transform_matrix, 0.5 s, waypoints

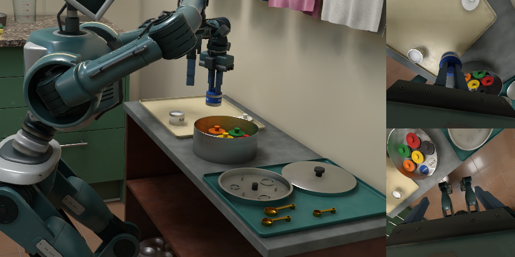R 352 9 1039, 0 0 -100, 0 -100 0, 110. L 435 321 913, 1 0 -100, 79 -62 1, 16. Base. Camera 353 -1499 1441, 1 94 -35, 100 1 6
right matrix: 1.000 -0.001 0.000 0.352 -0.001 -1.000 0.001 0.009 0.000 -0.001 -1.000 1.039; gripper: 0.110
left matrix: 0.616 0.788 0.009 0.435 0.788 -0.616 0.002 0.321 0.007 0.006 -1.000 0.913; gripper: 0.016
base: 0.000 0.000 0.000

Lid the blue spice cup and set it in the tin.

right matrix: 1.000 -0.001 0.000 0.352 -0.001 -1.000 0.002 0.009 0.000 -0.002 -1.000 1.038
left matrix: 0.616 0.788 0.007 0.409 0.788 -0.616 -0.002 0.156 0.003 0.007 -1.000 0.914; gripper: 0.000
